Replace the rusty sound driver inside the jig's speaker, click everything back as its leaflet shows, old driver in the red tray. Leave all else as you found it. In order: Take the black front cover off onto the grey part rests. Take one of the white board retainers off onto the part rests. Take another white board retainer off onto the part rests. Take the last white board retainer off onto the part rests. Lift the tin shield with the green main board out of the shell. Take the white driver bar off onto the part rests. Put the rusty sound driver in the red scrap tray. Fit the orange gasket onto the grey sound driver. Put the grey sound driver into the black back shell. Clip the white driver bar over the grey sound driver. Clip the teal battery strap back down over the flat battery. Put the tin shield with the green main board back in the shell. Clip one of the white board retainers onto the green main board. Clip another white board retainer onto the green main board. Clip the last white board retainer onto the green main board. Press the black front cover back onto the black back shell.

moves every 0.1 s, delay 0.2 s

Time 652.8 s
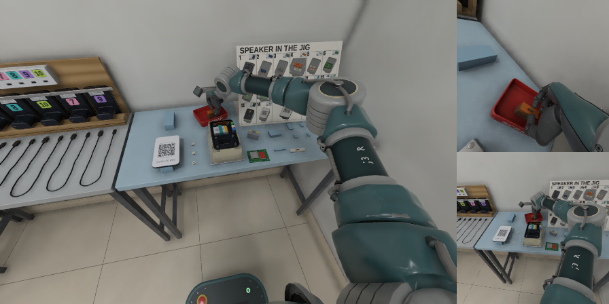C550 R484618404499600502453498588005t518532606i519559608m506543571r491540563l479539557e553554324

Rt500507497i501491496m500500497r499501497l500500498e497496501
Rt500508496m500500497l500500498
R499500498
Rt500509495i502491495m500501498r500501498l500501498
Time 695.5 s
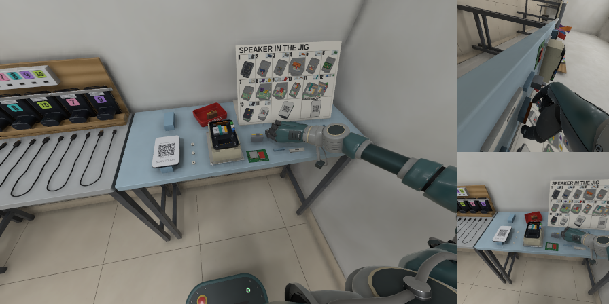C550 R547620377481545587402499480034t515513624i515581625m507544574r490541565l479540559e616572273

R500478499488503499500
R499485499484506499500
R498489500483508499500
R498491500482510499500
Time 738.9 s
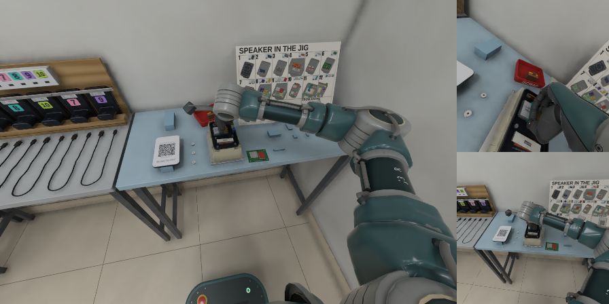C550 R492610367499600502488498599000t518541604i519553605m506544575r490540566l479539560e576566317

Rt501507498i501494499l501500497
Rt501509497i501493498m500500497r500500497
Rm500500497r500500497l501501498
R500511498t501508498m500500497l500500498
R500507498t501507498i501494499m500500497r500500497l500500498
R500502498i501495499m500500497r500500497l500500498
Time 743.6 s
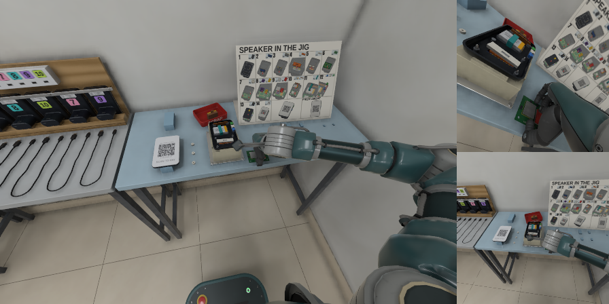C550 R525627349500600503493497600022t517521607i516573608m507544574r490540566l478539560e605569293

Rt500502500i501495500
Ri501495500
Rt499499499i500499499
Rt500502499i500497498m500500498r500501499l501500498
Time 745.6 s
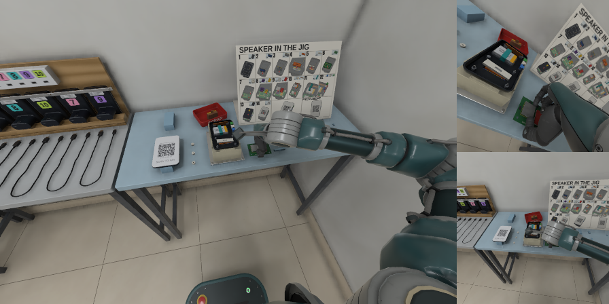C550 R525614349499600503493497600015t518526607i518566609m507545563r490542557l478542551e605565293

R449487509499494508500
R448496509499495507500
R455499508499496506500
R471504504
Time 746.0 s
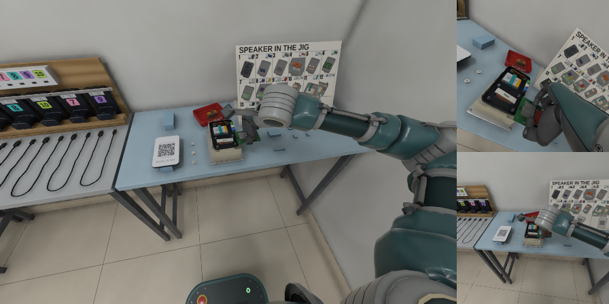C550 R511602352491600501486497599015t518526607i518566609m507545563r490542556l478542551e598563301

R486509501500499502500e493504505
R496508499e500502500
Re501501499
hold
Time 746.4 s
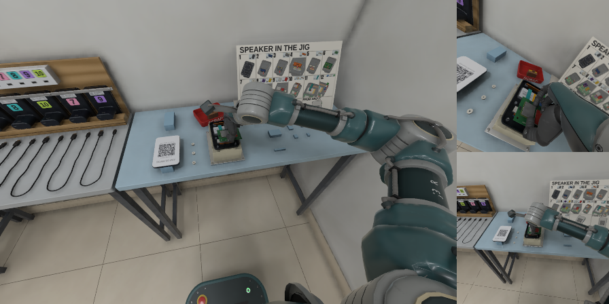C550 R499604354485599499483498598015t518526607i518566609m507545563r490542556l478542551e590565307

hold
hold
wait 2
R494502497501501499500
R490505495501502498500
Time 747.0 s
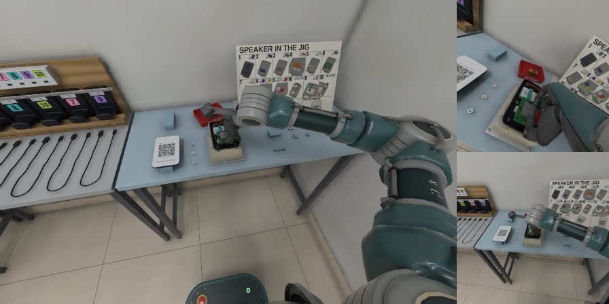C550 R498605354485599500483498598015t518526607i518566609m507545563r490542556l478542551e590565307

R490508495
R495509497500501499500
R498508499
R499505499
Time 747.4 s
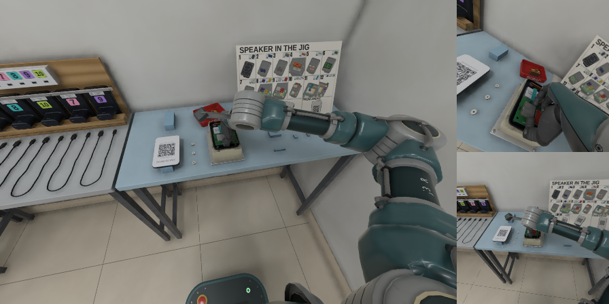C550 R496607353487599501484497599015t518526607i518566609m507545563r490542556l478542551e588566309

hold
hold
hold
R499501499
R499503499
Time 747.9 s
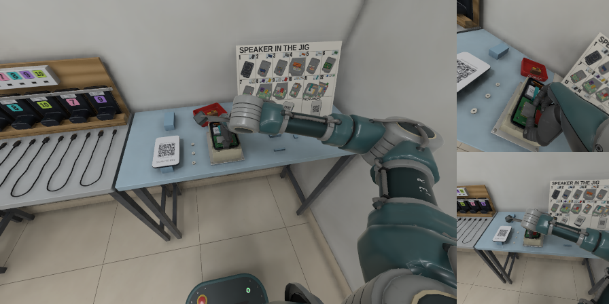C550 R495609353487599501484497599015t518526607i518566609m507545563r490542556l478542551e587567309

hold
hold
Rt500506497i501492496
Rt500502499i500497499
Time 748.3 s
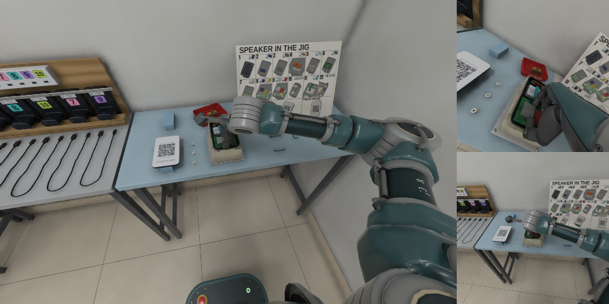C550 R495610353487599501484497599015t517526607i518566609m507545563r490542556l478542551e587568309

Rt500499500i500501500
Rt500498500
Rt500497500i500502500
Rt500497500i500503500
Rt499495500i499507500m500500502r500499501l500499501
Rt499497499i499506499m500499506r500497503
Ri499504499r500498506l501498505
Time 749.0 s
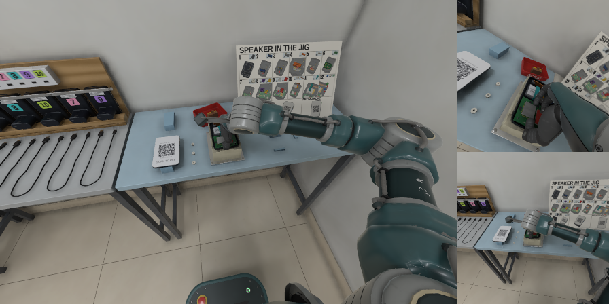C550 R495610353487599500484497599019t517523607i517569609m507545563r490542556l478542551e587568309

Rm500500506l500499503
R499498499t500501500m500500506l501498506
R498492498i500499500r500500502
R495485497t500503500i500497500m500500503r500500504l501499504
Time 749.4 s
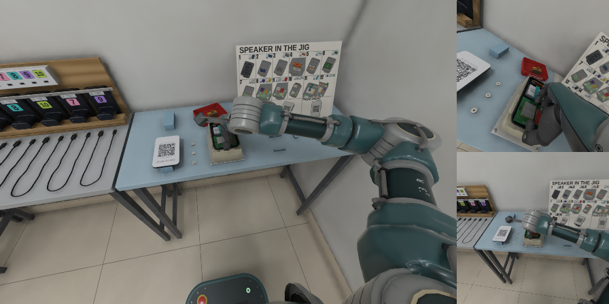C550 R495610353487599501484497599024t516520606i516573608m507544570r490540562l478540555e587568309

R482484491500503498500t501506500i501492500e482491513
R468488484499506496500t501504500i501495500e466493522
R456494478499508494500t501503500i501495500e448494528
R452498477499508494500i500496500e440497526
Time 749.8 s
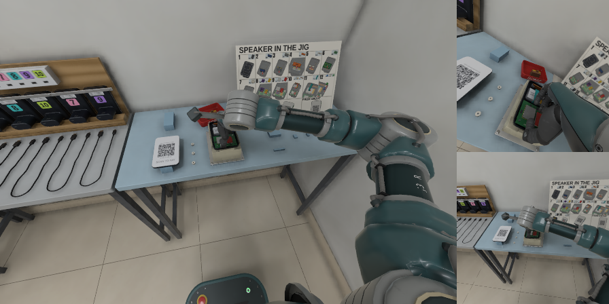C550 R491605351488599501487498599017t517524606i517569608m507544574r490540565l479539559e584566311

R453505477500509493500t500501500e437500522
R458513480499509494500t500502500e440506515
R473527487499506495500t500504500i500499500e461512507
R489537494500503497500t500502499i501497499e483519500
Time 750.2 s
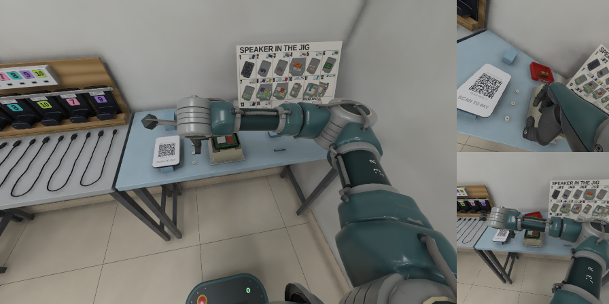C550 R474606342497600501499499600013t518526606i518564608m507544574r490540566l479539559e562564322

R500535499t500506498i501492497m500500498r500500498l500501498e499516498
R500526499t499500500i500499500m500500501r499500500l500500501
R499513499t500501501i499503501r500500501l500500501
hold
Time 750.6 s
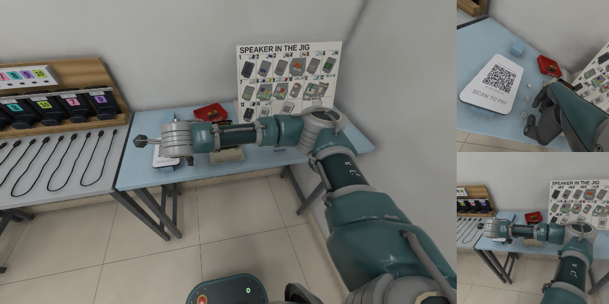C550 R470618340500600500503500600006t518531605i518559606m507544573r490540565l479539558e552570323

hold
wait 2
R499508499
R498515499500501500500
R498517498
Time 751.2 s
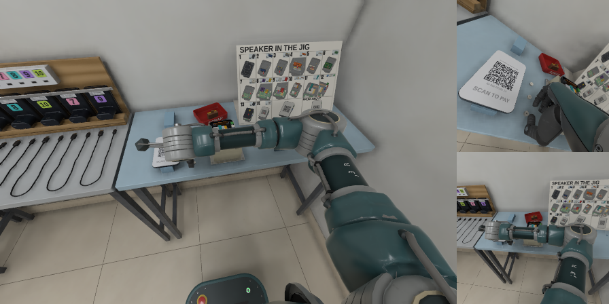C550 R470620340500600500503500600008t517531607i518564608m507544575r490540566l479539560e552572323

R498511499
R499506499
hold
hold
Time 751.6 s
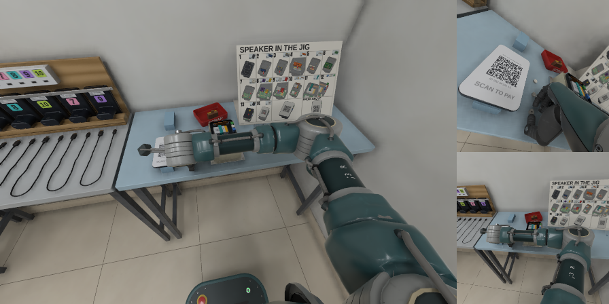C550 R469626340500600500504500600008t518531607i518564608m507544575r490540566l479539560e551575322

Rt500503500i500497500
Rt500505500i501495500
hold
Ri501495500
Ri500495500
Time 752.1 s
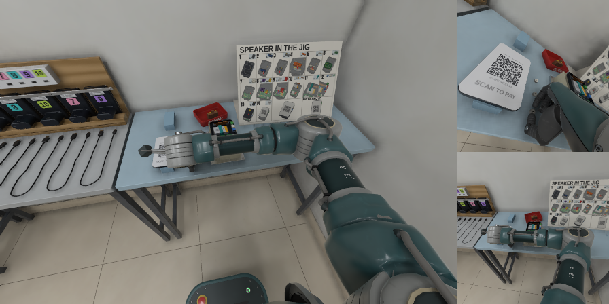C550 R469627340500600500504500600005t518533607i518561608m507544575r490540566l479539560e551575322

Rt500501500i500495500
R500500499t500499499i500499499m500500499r500500499l500500499
Rt501502497i501497497m500500497r500500497l500500498
Rt501503497l501500497
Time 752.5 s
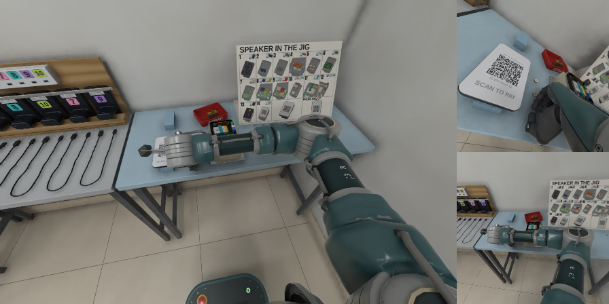C550 R469626340500600500504500600001t517535607i518557609m507544575r490540566l479539560e551575322

Rt501505498i501496498m500500497r500500497
Rt500505498m500500497r500500497l501501497
Rt500503499i500497499m500500497
Rt500502499m500500497r500500497l500500498
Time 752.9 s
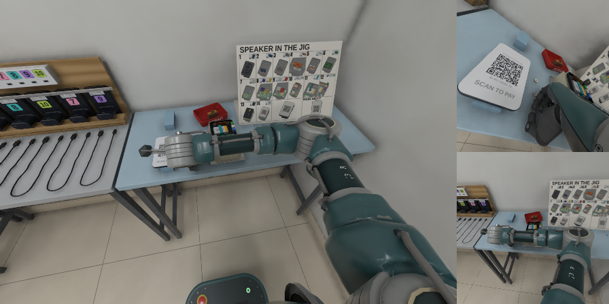C550 R469627340500600500504500600001t518534606i519557607m507544572r491540563l479539557e552575322

Rm500500497r499501498l500501498
R499495499
R499486499m499500500l500501500
R499473499
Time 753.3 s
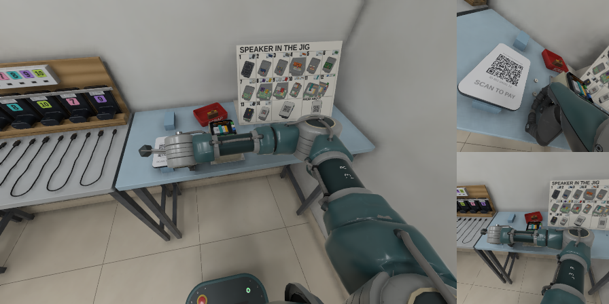C550 R469627340500600500504500600001t518534606i518557608m507544568r490540560l479540555e552575322

R499460499e499479504
R506454500e506475503
R517455503e518474501
R533467506
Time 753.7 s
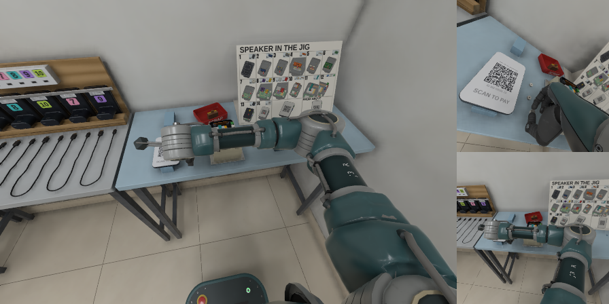C550 R469617340500600500504500600001t518534606i518557608m506544568r490541560l479541554e551571323

R546482509
R553493511
R555498512
R551498511e553497476
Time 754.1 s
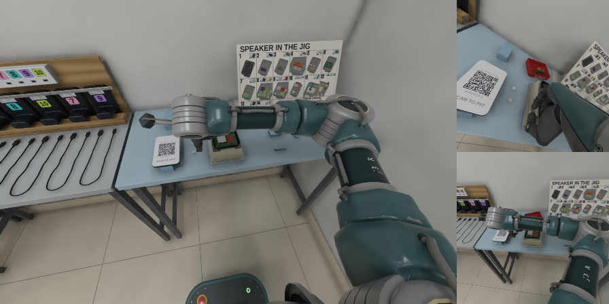C550 R481603343500600501504499600001t518534606i518557608m506544568r490541560l479541554e563563322

R545499509e546495476
R532502506
R518508503
R506509501
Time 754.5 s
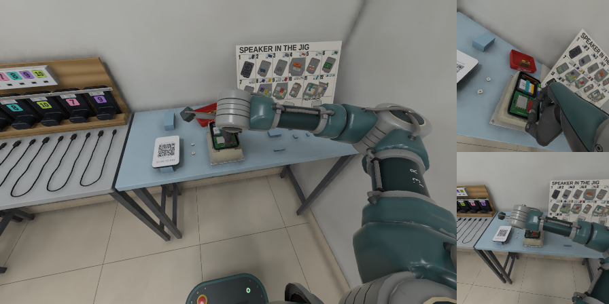C550 R501603347500600500504500600001t518534606i518557608m506544568r490541560l479541554e583562313

hold
R499501499500500500500
hold
hold
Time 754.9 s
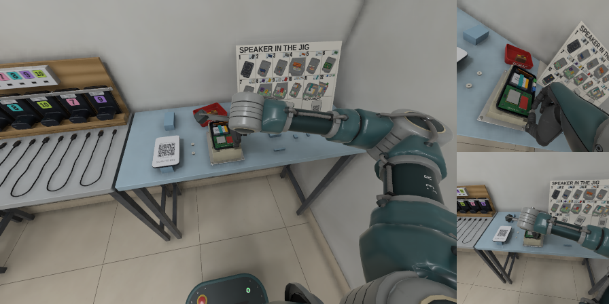C550 R506606348500600500504500600001t518534606i518557608m506544568r490541560l479541554e587563310

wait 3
R498504500
R497507501
R498508501
R499506500
hold
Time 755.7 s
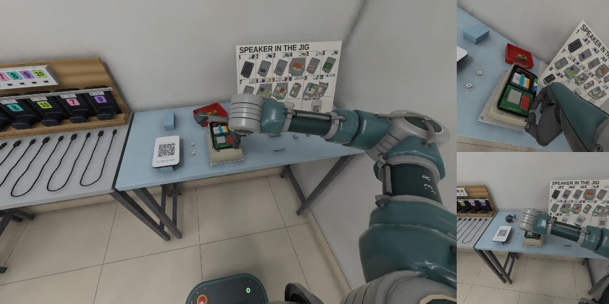C550 R506608349500600500504500600001t518534606i518557608m506544568r490541560l479541554e587564310

hold
hold
Rt500503499i501496498r500500501l500499501
R499500499
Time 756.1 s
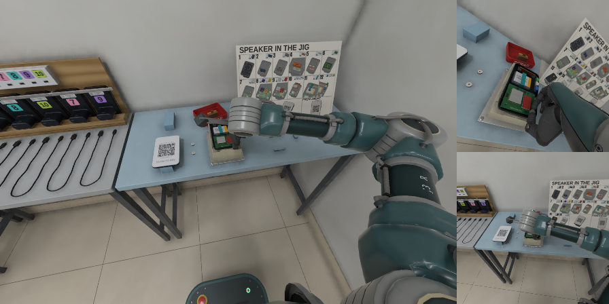C550 R506609349500600500503500600001t518534606i518557608m506544568r490541560l479541554e587565310

Rt500501499i500499499r500501500l501500500
Rt500499500i499501500r500500499l500501499
Ri499502500
Rt500497500i499503500
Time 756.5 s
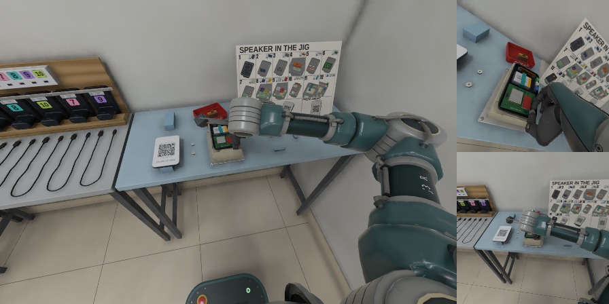C550 R506609349500600500504500600001t517534606i519556608m506544568r490541561l478540555e587565310

Rt500497500i499505500m500500502r500500502l500500501
Rt500498500r500499504l501498503
Rm500500502r500499504l501499503
Ri500501500m500500502r500500504l500500502
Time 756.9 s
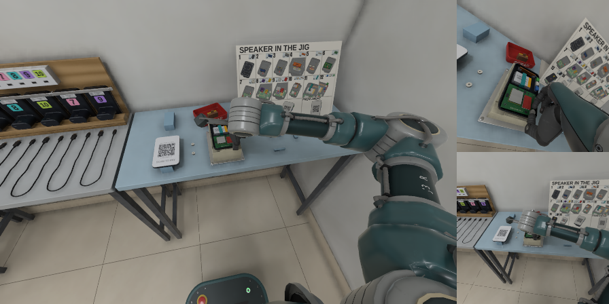C550 R506609349500600500504500600005t517532606i518560608m506544568r490541560l478541554e587565310

R499496499m500500502r500500502l500500502
R500493499m500500502r500500502
R500494498m500500502
Rm500500502l501500501
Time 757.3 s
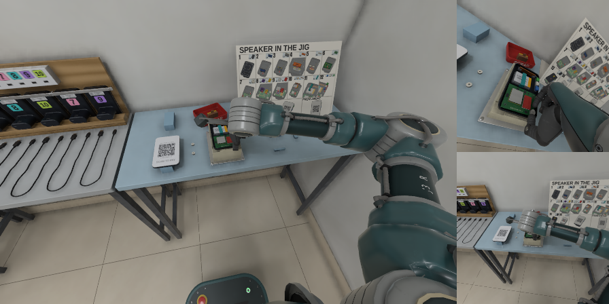C550 R506609349500600500504500600007t517531606i518563608m506544571r490540565l478540558e587565310

R500501498m500500502
Rt500503500i500497500m500500502l500499501
Rt500505500i500495500
hold
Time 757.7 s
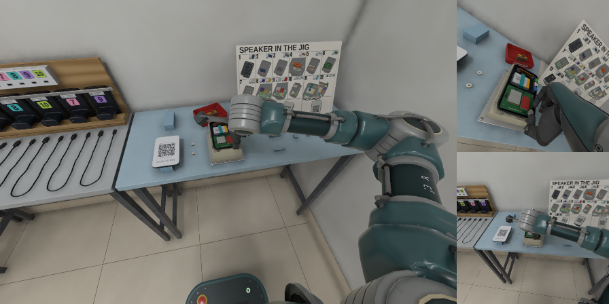C550 R506608349500600500504500600007t517531606i518563608m506544573r490540566l479540559e587564310

Ri501495500
Ri501495500
Rt500501500i501495500
Rt500502500i500495499
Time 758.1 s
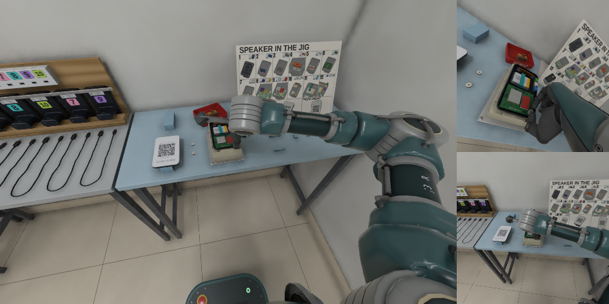C550 R506608349500600500504500600000t517536606i518558608m506543574r490540566l478539560e587564310

Rt500503500i500496499
Rt500503500
R499501499t500504500
R499504499t500504500i500499500
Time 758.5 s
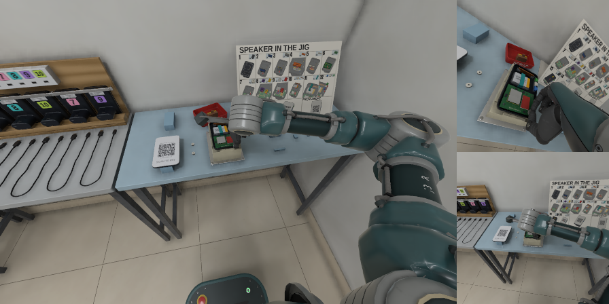C550 R506608349500600500504500600000t517537606i519553608m506543574r490540566l478539560e587564310

R499508499t500500499
R499510499t501502499i501497499m500500499r500501499l501501499
R500514499t502510494i502490494m500500497r500500498l501501498
R500517498t503518489i504483489r500500497l501500497
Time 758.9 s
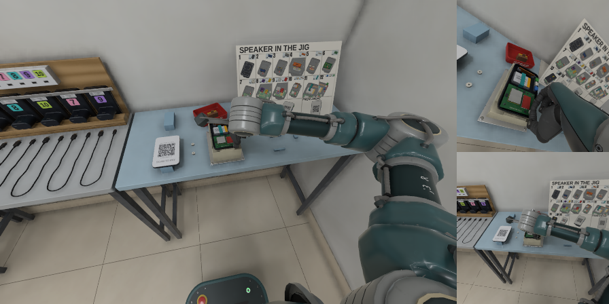C550 R506609349500600500503500600000t517540606i519552608m506543574r490540566l478539560e587565310

R500517498t504522485i504480485m500500497r500500497l501500497
R500515499m500500497r500500497
R500511499i504481486m500500497r500500497l501500498
R500506498t504522486m500500497r500500497l500500498
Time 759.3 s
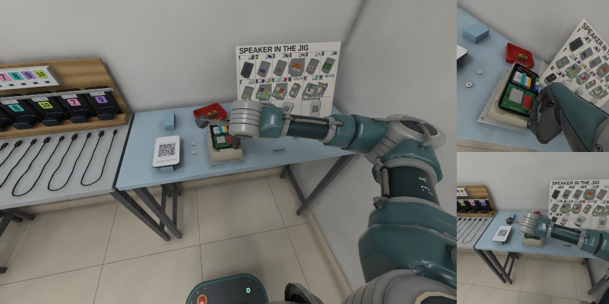C550 R506610350499600502504498600000t517540604i520551605m506544571r490540563l479539557e587566311

R500500498m500500497l500500498
R500495498t504521486i504481486r500500498
R499490498t503514491i503487491m500500501r500501500l501500500e500492501
R499486498t502501498i500501498m500500505r500500502l500500502
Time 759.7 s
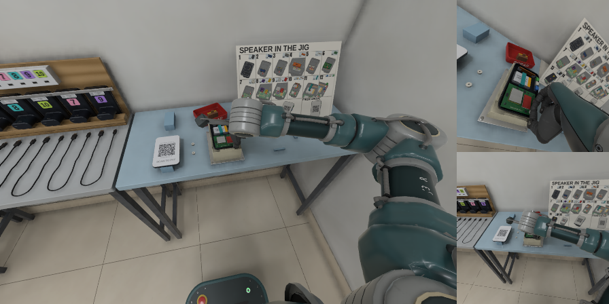C550 R506609349499600500504500600000t517541605i520551606m506544567r490540560l479539554e587566310

R499484498t501491502i498512501m500500504r499501505l500500505
R499485499t501489503i498513501
R499490499m500500502r500501503l500500504
Rt500495500m500500502r500500502
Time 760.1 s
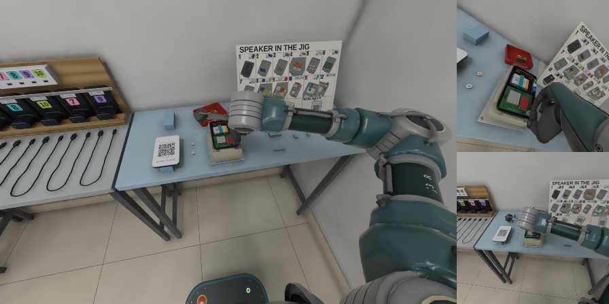C550 R506605349500600500504500600000t518540605i519553606m506543570r490540562l479539556e587563310

Rm500500502
Rm500500502
Rm500500502
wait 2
R483500500500497500500
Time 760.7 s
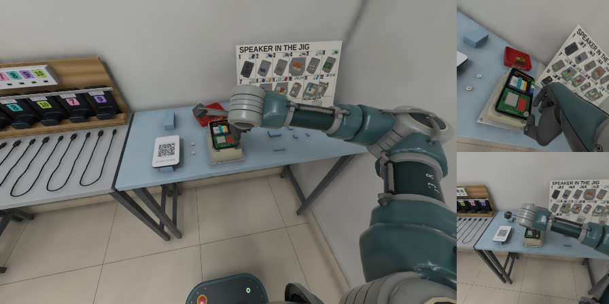C550 R506603349500600500504500600008t518530607i518564608m506543574r490540566l478539560e587562310

R466501501500494500500
R452502502500491500500
R449502503501490500500e461500519
R447501502501490500500e459498518
R447502502501490500500
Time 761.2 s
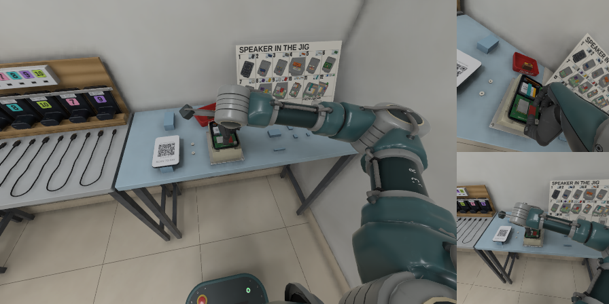C550 R495603350500600500497500600008t518530607i518564608m506543574r490540566l478539560e578563315

R449508502500490500500
R455515502500490500500
R472528501500492500500
R489537500
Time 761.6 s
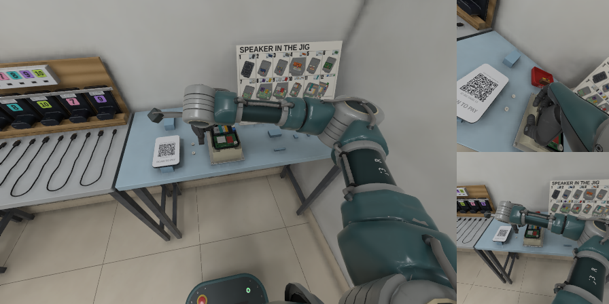C550 R475605351500600500483500598008t518530607i518564608m506543574r490540566l478539560e562563322

R500536499e503517497
R501525499501500501500
R500513499
hold
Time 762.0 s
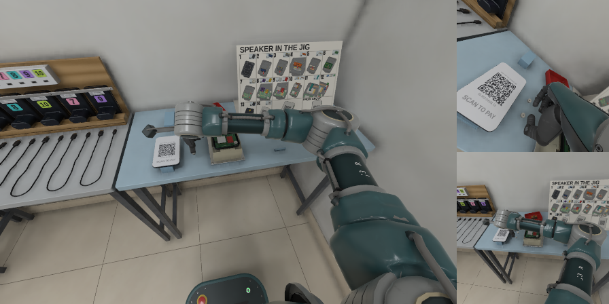C550 R468617351501600500476501597008t518530607i518564608m506543574r490540566l478539560e557570322

hold
hold
hold
R499508499
R498515499
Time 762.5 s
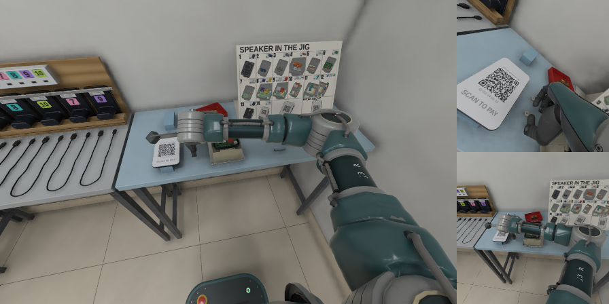C550 R468621351500600500476500597008t518530607i518564608m506543574r490540566l478539560e558571322

R498517498
R499511499
R499506499
R500502499
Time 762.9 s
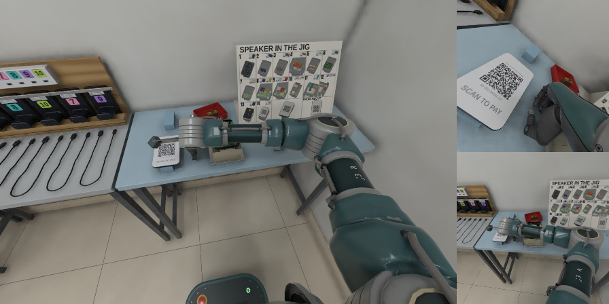C550 R467626351500600500476500597008t518530607i518564608m506543574r490540566l478539560e557574321

hold
Rt499503500i500497500
Rt500505500i501495500
hold
Ri500495500
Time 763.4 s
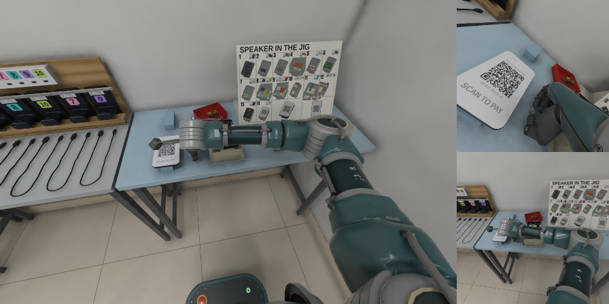C550 R468627351500600500476500597008t518531607i518564608m506543574r490540566l478539560e557574321

Ri500495500
Rt500501500
Rt500498499i500499499
Rt500501498i500498498m500500498r500500499l500500498
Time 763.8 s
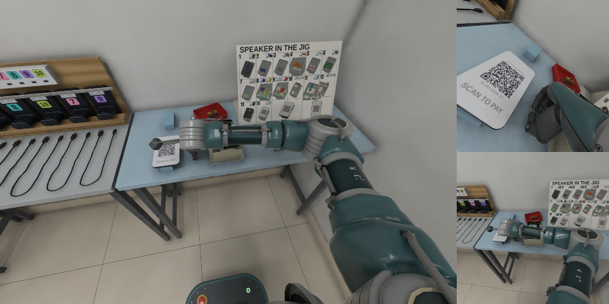C550 R468627351500600500476500597001t518535607i518558608m506543574r490540566l478539560e557574321

R499500499t500502498m500500497r500500497
Rt500503499i500496499m500500497l501500497
Rt500502500i500498500m500500497r500500497
Rm500500497r500500497l501501498
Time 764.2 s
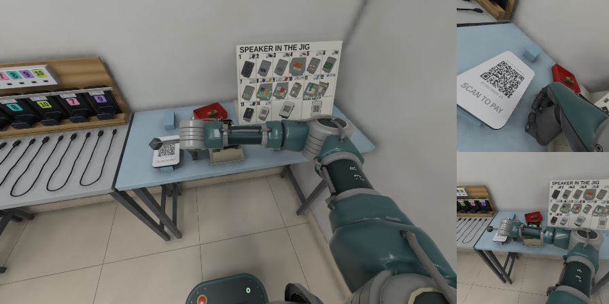C550 R468627351500600500476500597001t518534606i519557607m506543572r490540564l478539558e557574321

Rm500500497r500501498l500501498
hold
R499495499
R499487499
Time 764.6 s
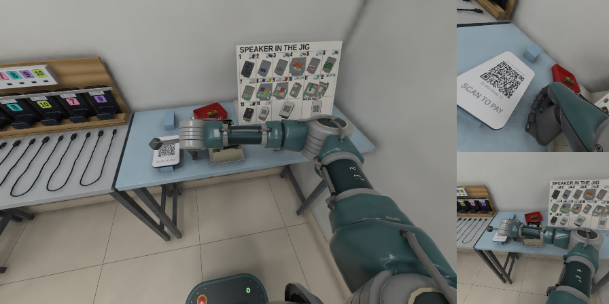C550 R467626351500600500476500597001t518534606i518557608m507544569r490541561l479540556e557574321

R499473499i501497498e501484503
R500460499
R506453500
R517456502
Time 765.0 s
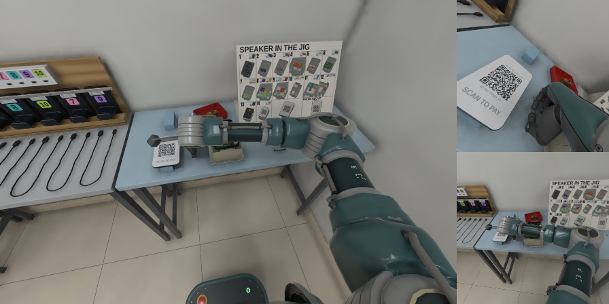C550 R467622351500600500476500597001t518534606i518557608m507543568r490541561l478540555e557572322

R531466506
R544481509e541490488
R552493511e550495482
R555498511e551495478
